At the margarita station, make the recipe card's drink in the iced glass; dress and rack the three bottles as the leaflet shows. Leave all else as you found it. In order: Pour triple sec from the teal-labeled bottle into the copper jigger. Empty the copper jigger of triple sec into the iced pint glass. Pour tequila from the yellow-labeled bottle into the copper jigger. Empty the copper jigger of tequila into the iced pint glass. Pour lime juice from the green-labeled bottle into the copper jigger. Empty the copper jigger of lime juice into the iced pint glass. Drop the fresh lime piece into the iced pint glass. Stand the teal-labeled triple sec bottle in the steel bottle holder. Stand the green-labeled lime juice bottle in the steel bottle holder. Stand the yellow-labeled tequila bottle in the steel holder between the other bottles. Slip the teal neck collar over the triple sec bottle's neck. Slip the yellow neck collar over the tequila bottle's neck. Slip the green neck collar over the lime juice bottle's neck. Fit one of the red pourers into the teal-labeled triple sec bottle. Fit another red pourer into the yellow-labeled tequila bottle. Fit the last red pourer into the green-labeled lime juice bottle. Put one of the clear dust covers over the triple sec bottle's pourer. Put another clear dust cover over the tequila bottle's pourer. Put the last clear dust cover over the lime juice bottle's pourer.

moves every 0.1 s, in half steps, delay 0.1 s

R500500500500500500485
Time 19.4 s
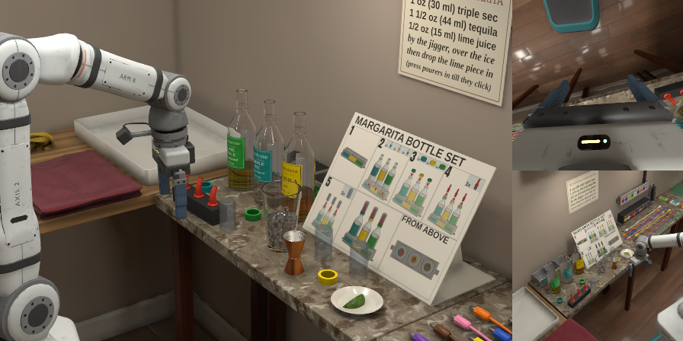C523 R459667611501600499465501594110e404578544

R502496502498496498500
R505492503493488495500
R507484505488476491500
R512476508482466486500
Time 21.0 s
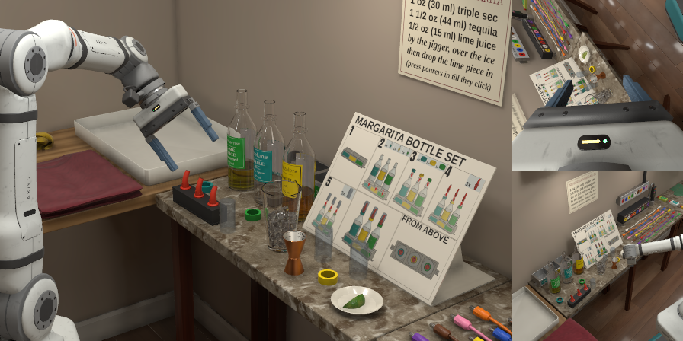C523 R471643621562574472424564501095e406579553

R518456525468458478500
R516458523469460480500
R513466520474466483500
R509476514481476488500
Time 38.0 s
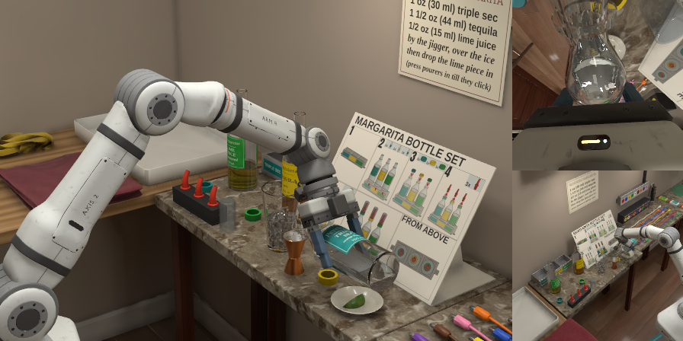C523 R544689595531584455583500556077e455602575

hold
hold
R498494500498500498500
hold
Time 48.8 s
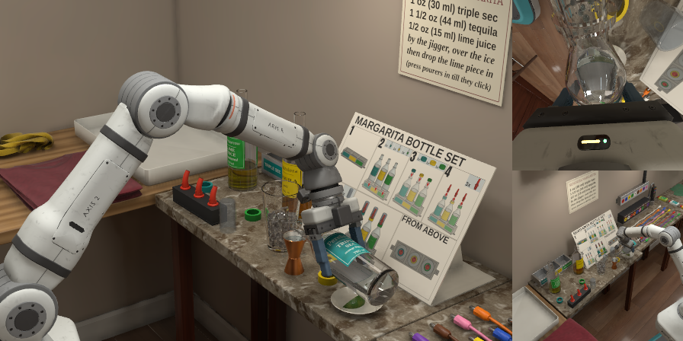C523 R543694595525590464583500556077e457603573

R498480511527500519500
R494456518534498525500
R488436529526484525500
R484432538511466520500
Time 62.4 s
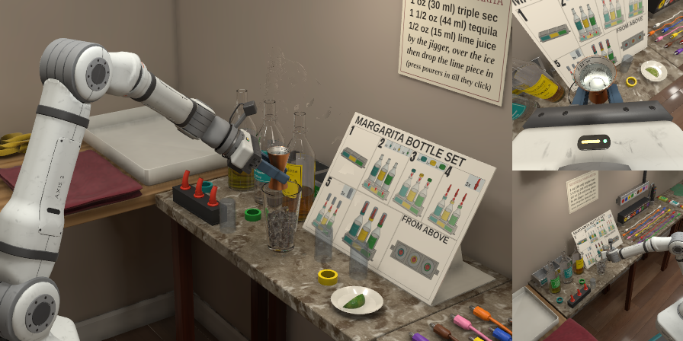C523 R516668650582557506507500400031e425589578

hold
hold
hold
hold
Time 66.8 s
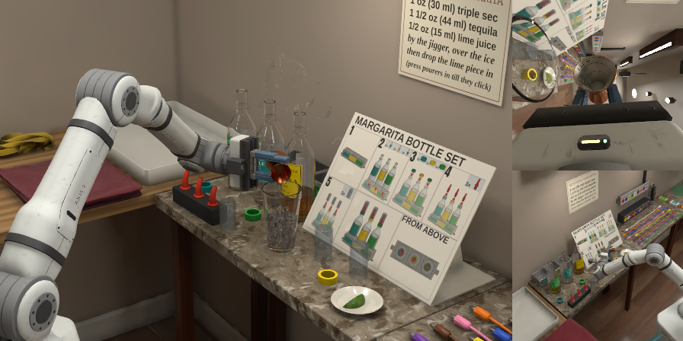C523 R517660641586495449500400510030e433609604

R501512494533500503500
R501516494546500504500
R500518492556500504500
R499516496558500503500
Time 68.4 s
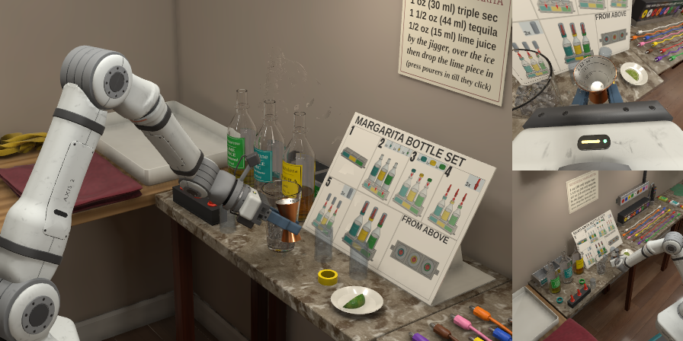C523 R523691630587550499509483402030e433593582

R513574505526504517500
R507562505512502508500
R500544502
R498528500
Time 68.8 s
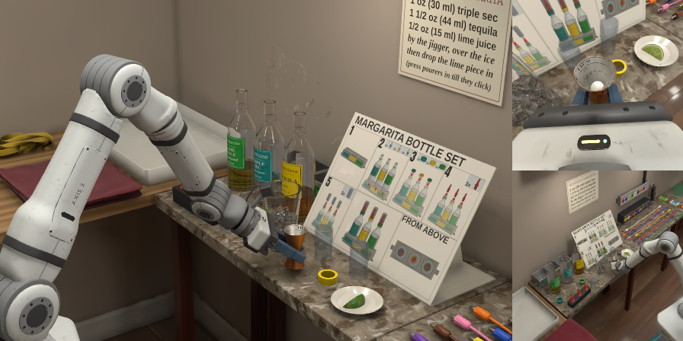C523 R525706630582557506507500400030e440598584

R500512500
hold
hold
R500502498500500500520
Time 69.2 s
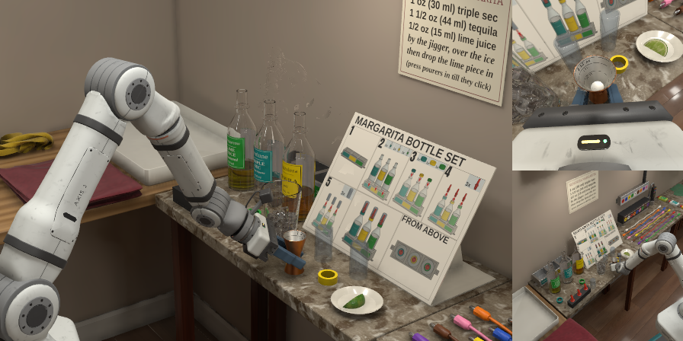C523 R525708631582557506507500400030e442600586

hold
hold
hold
hold
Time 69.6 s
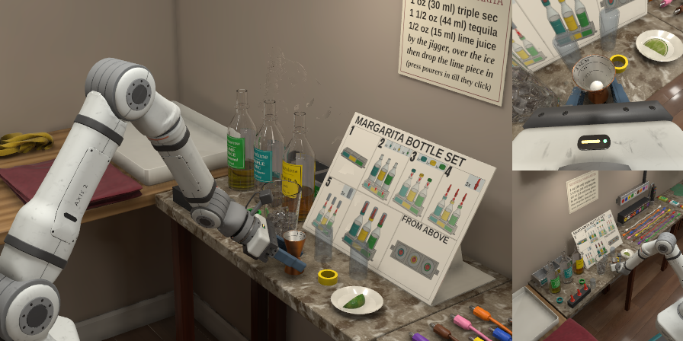C523 R525709630582557506507500400049e442600586

hold
hold
hold
R484488500
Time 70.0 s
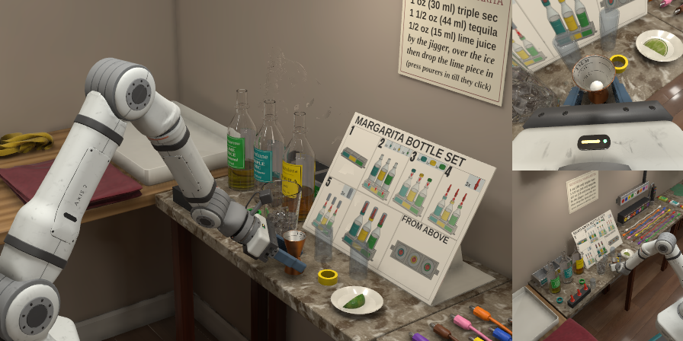C523 R525709630582557506507500400050e442600586

R465474498
R438454498
R421438504498496500540
R413422524494486499540
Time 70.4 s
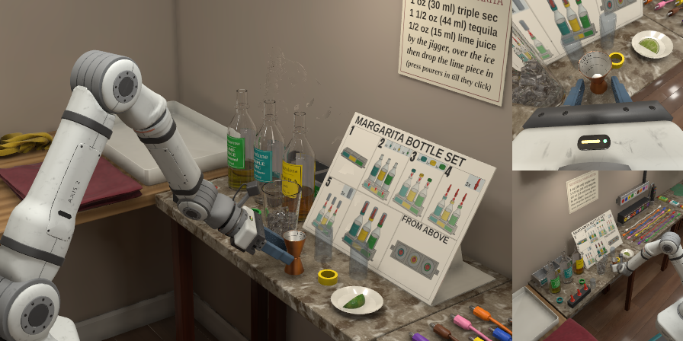C523 R516702630582557506508500400050e436596584

R422412546491476496540
R447408572490472494533
R469406591492472492500
R494414608498476492500
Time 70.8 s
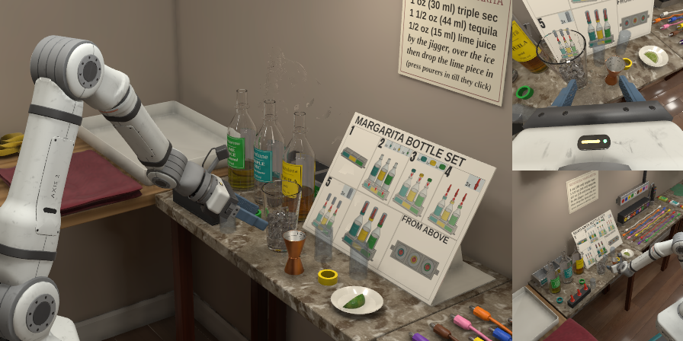C523 R503687638582556515521495402080e422587576

R508428617503478495500
R521452627508482500500
R525468630511482504500
R524472626511482502500
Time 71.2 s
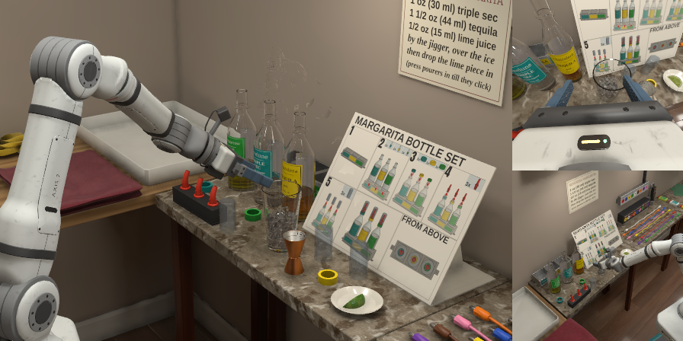C523 R504672665580553529537495407095e421588579

R524468614510480500500
R518470586507484496500
R513478557505488497500
R506488527
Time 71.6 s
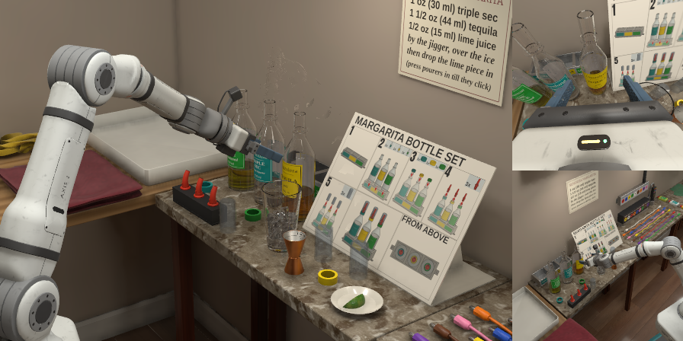C523 R508666685576551540547500412095e426594588

hold
hold
hold
hold
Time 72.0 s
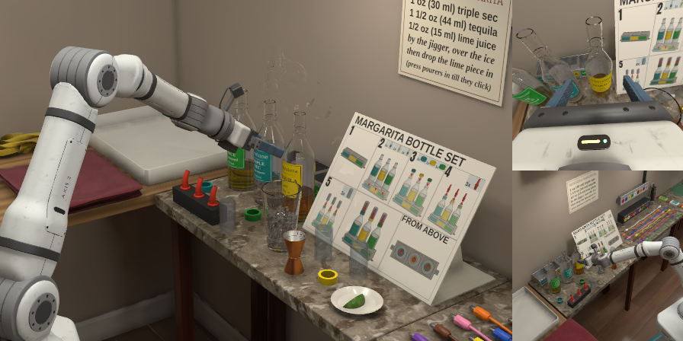C523 R509665688575550542549500413095e426595589

hold
R502500498
hold
hold
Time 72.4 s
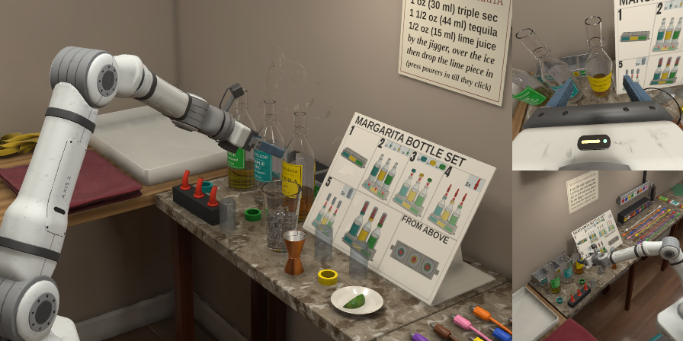C523 R509665687576550542549500413095e426595589

R500500500
hold
R500502502
R510514506
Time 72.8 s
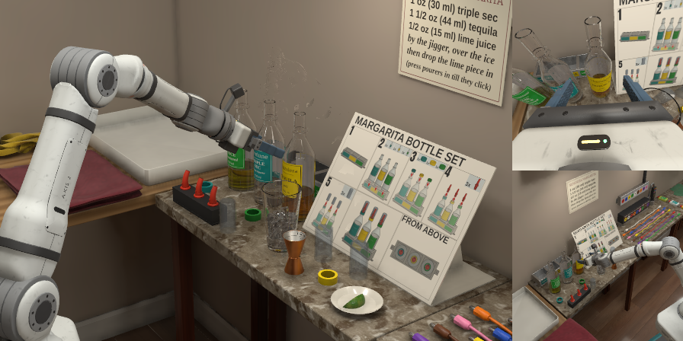C523 R509665687576550542549500413095e426595589

R521532512
R537554520
R547566526
R552562529
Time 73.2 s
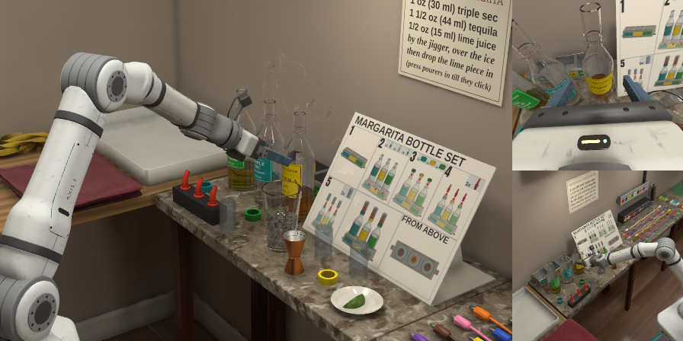C523 R514672690576550542549500413095e430599593

R551550527
R551538527
R550534530
R545530525
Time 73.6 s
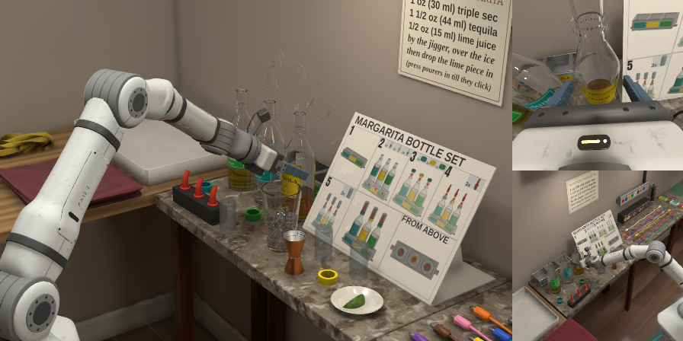C523 R523682696576550542549500413095e437609601

R535522519
R519510510
hold
hold
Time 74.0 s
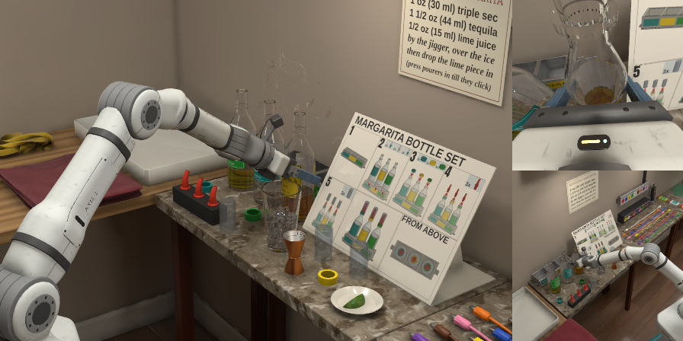C523 R531686700575550542549500413095e442616605

R500500500500500500460
R500500500500500500460
R500500500500500500460
R498498498500500500460
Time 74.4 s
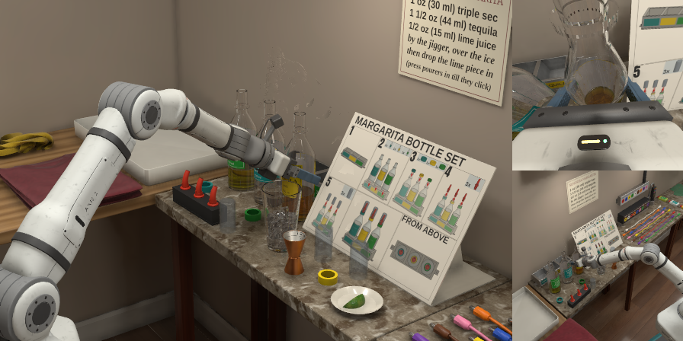C523 R531687700576550542549500413086e442616605

R498500500500500500460
R498500500500500500490
R498500500500500500490
R500500500500500500490
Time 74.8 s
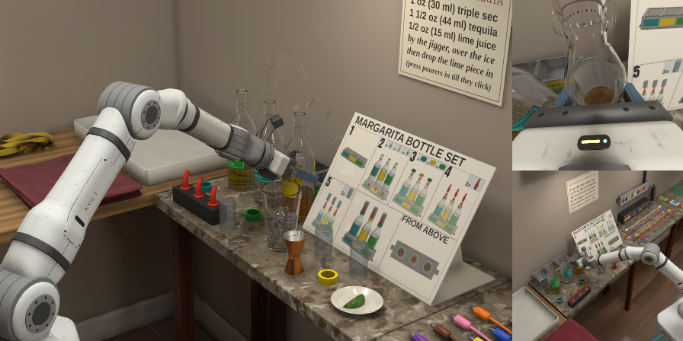C523 R531686700576550542549500413077e442616605

hold
hold
hold
hold
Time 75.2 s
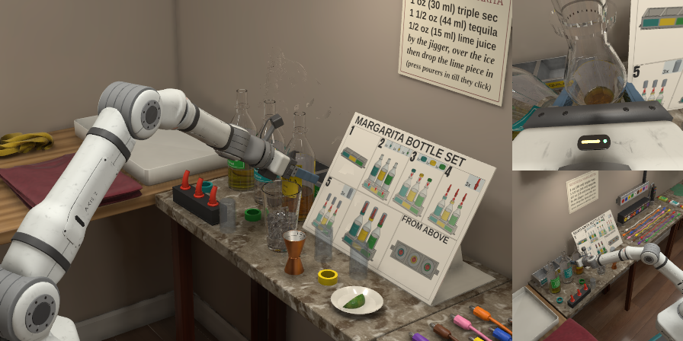C523 R531686700576550542549500413077e442616605

hold
R500480498500502500500
R499462494504506501500
R499448478514518507500
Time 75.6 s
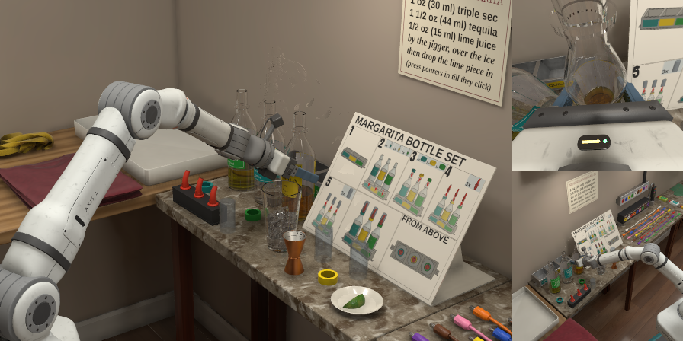C523 R531685700576551541548500412077e442616605

R497450460526530515500
R497454449533540519500
R498458445535544521500
R497460443535546521500
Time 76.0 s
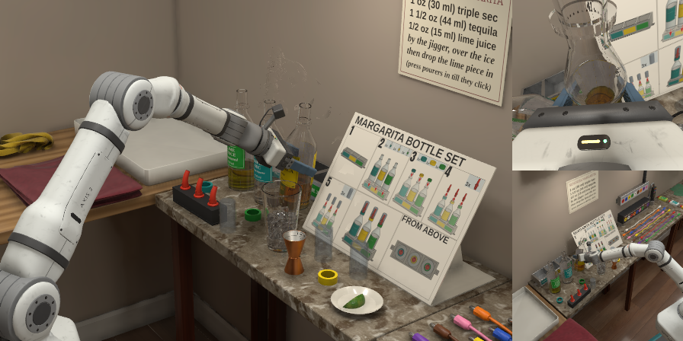C523 R531676692579552534527521406077e440610601

R497462443535546519500
R499464443535546519500
R501468442535546519500
R504470444535548519500
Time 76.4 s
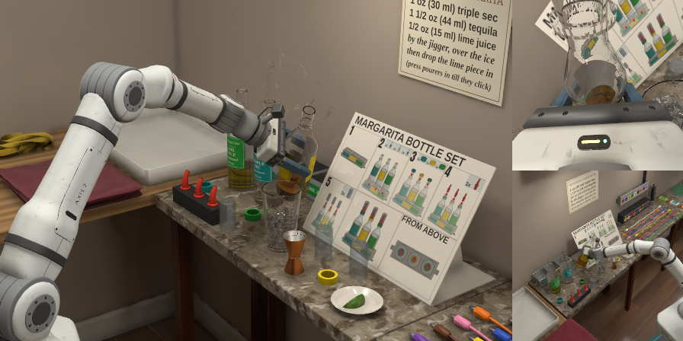C523 R530671682580555523497543410077e437604596

R504476444535548517500
R504478444532550515500
R507482441532550515500
R508486443532550515500
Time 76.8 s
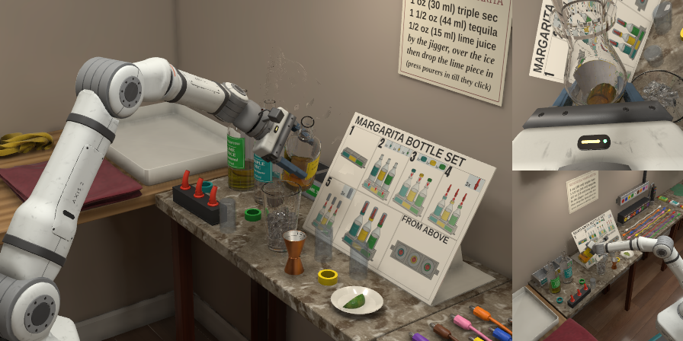C523 R532666668578562508458562433077e436601592

R509490441532552513500
R507494441530552514500
R507498441527552512500
R507500441527552512500
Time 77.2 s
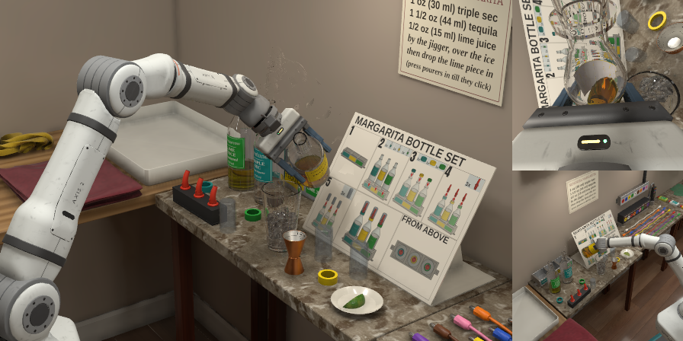C523 R533665658573568496436567463077e437600589

R507502441527554512500
R507504441525554513500
R505508441525554513500
R504510444525554511500
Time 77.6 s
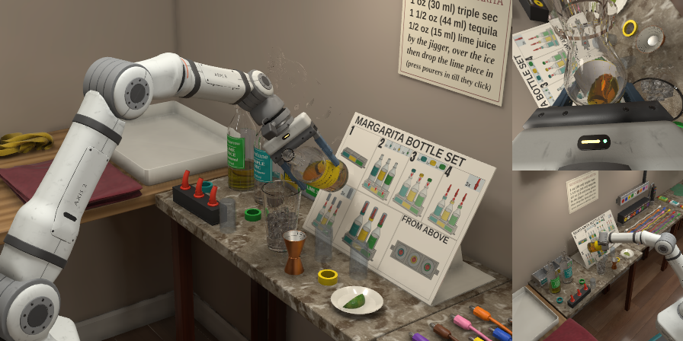C523 R535666644561577482423563507077e441600587

R502510444523556511500
R500510445523556511500
R499510449523556509500
R499510449522556507500
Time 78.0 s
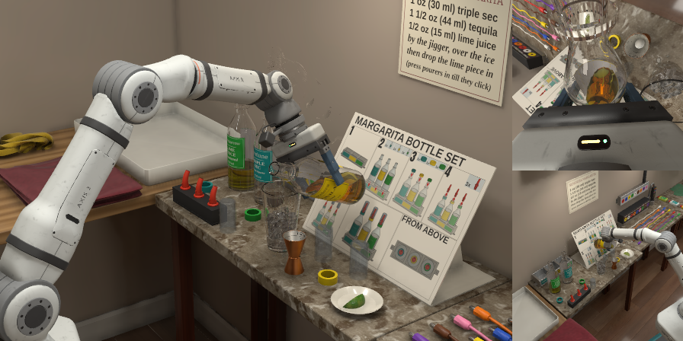C523 R536669634547584474427554542077e445601585

R499510451522556507500
R500510453522556507500
R498510453520556506500
R497510458519556504500
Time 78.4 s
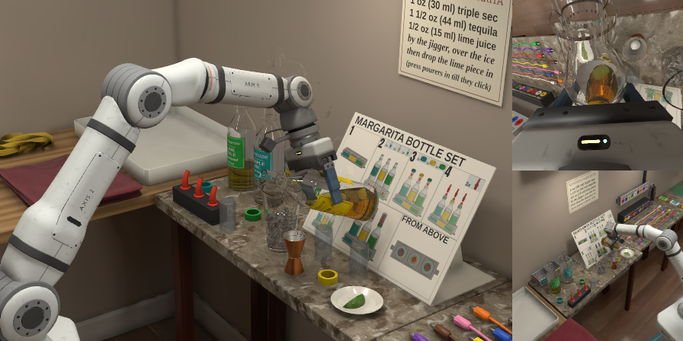C523 R536673623529592472452539579077e449601581

R497510460519558502500
R497508460518558500500
R497508462516558498500
R496506464516558496500
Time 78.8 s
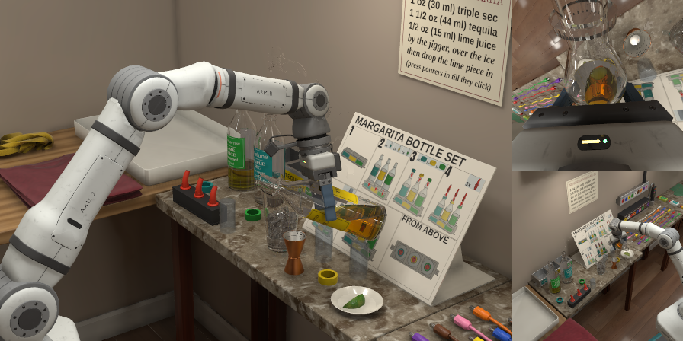C523 R535676615516595475488527596077e452601577

R498508466516558496500
R497508468515558495500
R499508467513558495500
R497510470511558493500
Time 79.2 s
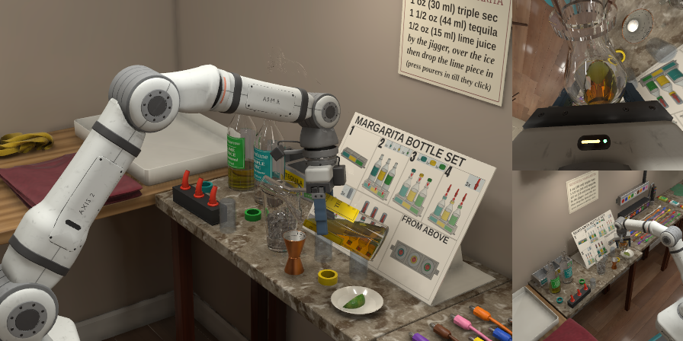C523 R535679608508598480529517594077e454600572

R497512470511558493500
R495512470509558494500
R497510470508560492500
R496512472508560492500
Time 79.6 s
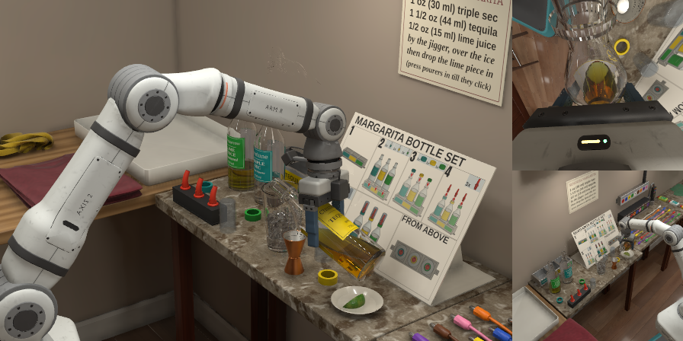C523 R534682602504599485566508575077e454598568

R496512472506558492500
R498518472502554491500
R500528473495548489500
R501542475483530487500
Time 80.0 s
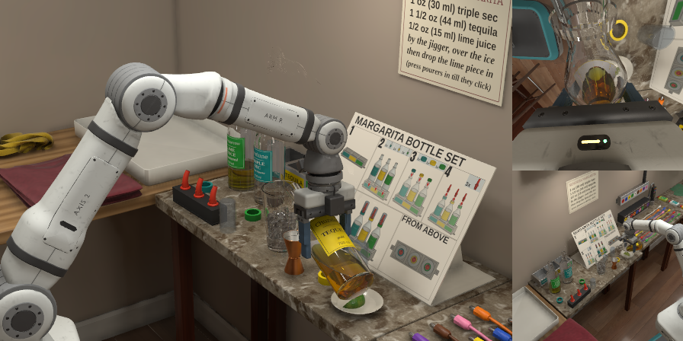C523 R534686596504599487590501543077e453597565

R501550479472514486500
R501538487468504487500
R502518491471500490500
R500496492476498493500
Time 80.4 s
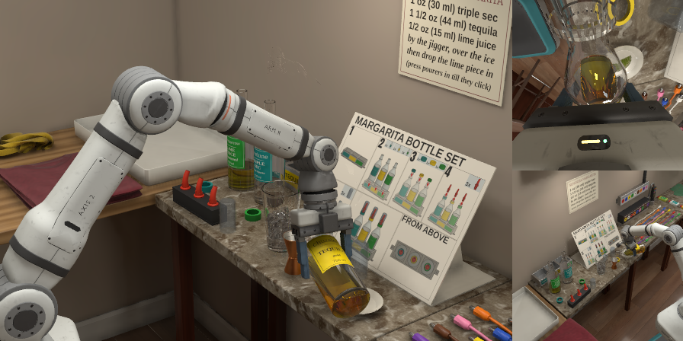C523 R534695592511595470594499533077e455599569

R501488494482500494500
R500486498489500496500
hold
hold
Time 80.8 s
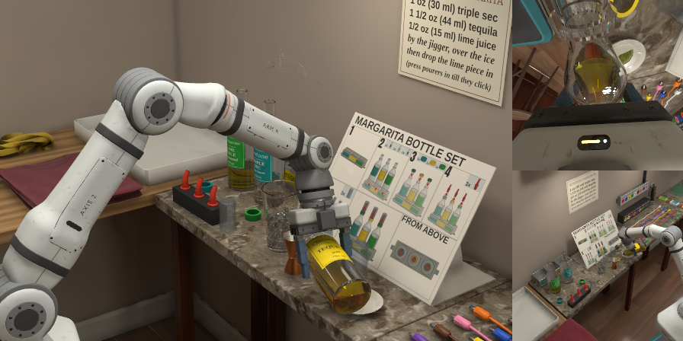C523 R535694591514591460594500533077e455601572

hold
hold
hold
hold
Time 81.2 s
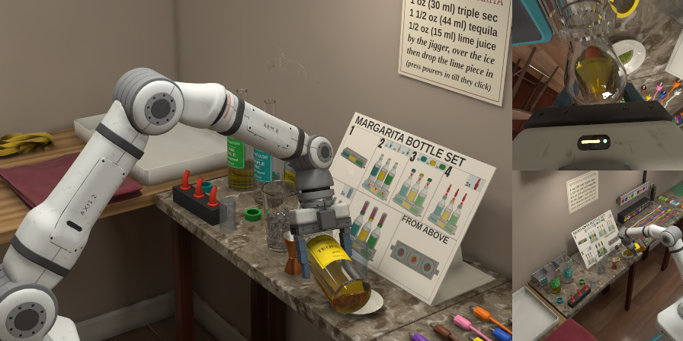C523 R535694591514591460594500533077e455601572

R498492500
hold
hold
hold
